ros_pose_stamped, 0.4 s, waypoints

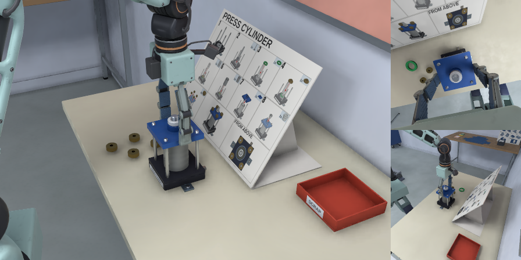R 394 301 930, 0 0 -100, 22 -97 0, 95. Base. Camera 256 -566 1474, 17 83 -54, 98 -21 -1
pose: {position: {x: 0.3936, y: 0.3013, z: 0.9300}, orientation: {x: -0.994, y: -0.112, z: -0.001, w: 0.000}}
gripper: {position: 0.0952}
base: {forward: 0.0000, left: 0.0000, turn_left: 0.000}

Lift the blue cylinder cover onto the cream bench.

pose: {position: {x: 0.3948, y: 0.2972, z: 0.9868}, orientation: {x: -0.994, y: -0.113, z: -0.001, w: 0.000}}
gripper: {position: 0.0858}
base: {forward: -0.0001, left: 0.0002, turn_left: 0.000}
